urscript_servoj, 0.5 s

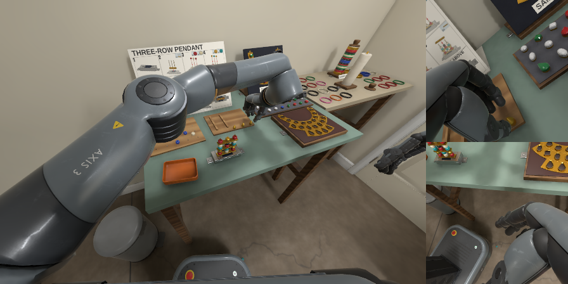R joints -51 79 75 112 134 -110 22, 265 -434 1015, -60 47 -65, 79 25 -56, 96, tips 17 -13 122, 29 106 123, 6 107 125, -18 107 121. L joints 108 0 -85 39 -112 80 -98, 627 -194 906, 10 3 -99, -94 -31 -11, 21, tips 17 -28 124, 25 -66 125, 6 -66 124, -13 -40 67. Torso joints 512. Base. Head -2 46. Camera 131 -3 1268, 69 -3 -72, -4 -100 0
servoj([-0.8876, 1.3834, 1.3103, 1.9578, 2.3324, -1.9283, 0.3832]) # right
rq_move(0) # right
set_thumb([0.017, -0.013, 0.122]) # right
set_index([0.029, 0.106, 0.123]) # right
set_middle([0.006, 0.107, 0.125]) # right
set_ring([-0.018, 0.107, 0.121]) # right
servoj([1.8881, 0.0054, -1.4893, 0.6835, -1.9536, 1.3969, -1.7132]) # left
rq_move(200) # left
set_thumb([0.017, -0.028, 0.124]) # left
set_index([0.025, -0.066, 0.125]) # left
set_middle([0.006, -0.066, 0.124]) # left
set_ring([-0.013, -0.040, 0.067]) # left
set_torso([0.512])
set_base([0.000, 0.000, 0.0000])
set_head([-0.0363, 0.8038])

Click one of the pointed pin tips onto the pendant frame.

servoj([1.8537, -0.0188, -1.5117, 0.6666, -1.9710, 1.3648, -1.6938]) # left
rq_move(207) # left
set_thumb([0.017, -0.029, 0.124]) # left
set_index([0.025, -0.064, 0.125]) # left
set_middle([0.006, -0.065, 0.124]) # left
set_ring([-0.013, -0.040, 0.068]) # left
set_base([0.000, 0.000, 0.0001])
